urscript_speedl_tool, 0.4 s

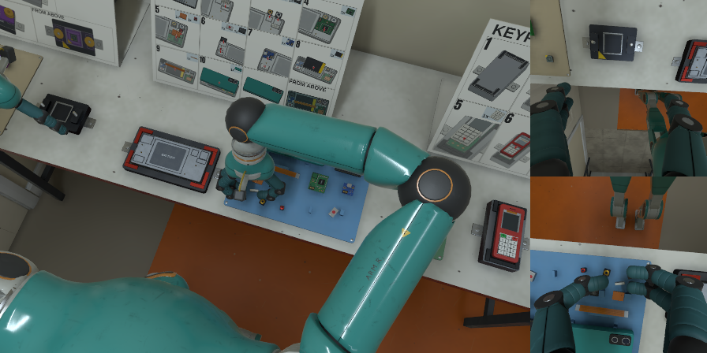R -38 892 269, -1 97 -25, -99 3 16, 22, tips 0 -21 129, 12 18 130, -12 18 131. L -472 804 399, 1 100 0, 96 -1 -29, 126, tips 0 75 145, 12 -74 147, -12 -74 147. Base. Camera 1794, -1 94 33, 100 1 0

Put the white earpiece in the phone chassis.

speedl(in_tool([-0.014, 0.000, 0.006, -0.05, -0.14, 1.31]), a=5) # right
rq_move(216) # right
set_thumb([0.000, 0.002, 0.004]) # right
set_index([0.000, 0.005, 0.002]) # right
set_middle([0.000, 0.005, 0.002]) # right
speedl(in_tool([0.000, 0.000, 0.000, 0.00, 0.00, 0.00]), a=5) # left
rq_move(0) # left
set_thumb([0.000, 0.000, 0.000]) # left
set_index([0.000, 0.000, 0.000]) # left
set_middle([0.000, 0.000, 0.000]) # left
set_base([0.000, 0.000, 0.000])
